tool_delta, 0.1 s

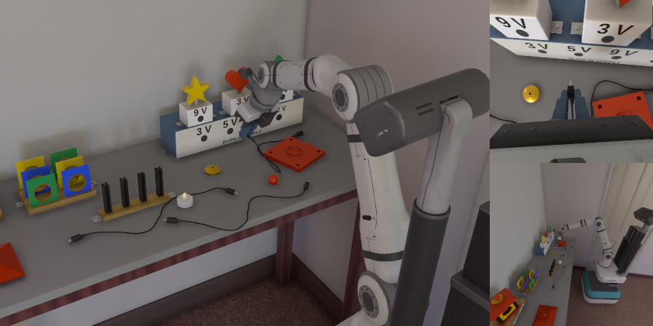R 23 875 1506, -29 90 32, 75 1 67, 11. Camera 1696, 1 54 84, 100 -2 0

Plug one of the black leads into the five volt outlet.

R511507535493500512490
